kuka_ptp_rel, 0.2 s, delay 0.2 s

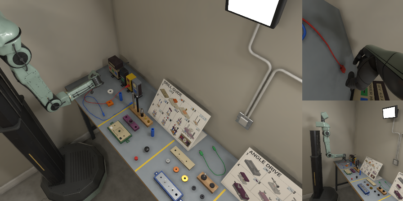R joints -34 0 86 53 -61 -120, 403 396 43, 43 43 -79, -60 79 11, 17, tips 22 31 129, 23 81 130, 8 52 89, -13 48 79. Torso joints 825. Base. Camera 510 -985 1379, 15 62 -77, 97 -23 0

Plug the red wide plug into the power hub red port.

PTP_REL {A1 -0.16, A2 0.07, A3 -0.37, A4 -0.19, A5 -0.08, A6 -0.95}
GRIP(17.4)
